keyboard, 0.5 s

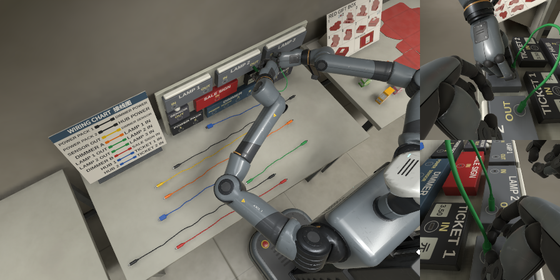R 280 1019 877, -46 60 66, -88 -23 -41, 0, tips 16 35 108, 25 56 109, 6 45 63, -14 42 57. L 202 951 764, -38 64 67, -76 20 -62, 9, tips 17 -29 107, 25 -64 109, 6 -44 75, -13 -40 67. Base. Camera 1279, 0 90 43, 100 0 0

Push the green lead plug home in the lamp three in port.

R> a2 w3 thumb 0 1 0 index 1 -1 1 B 0 0 0.1
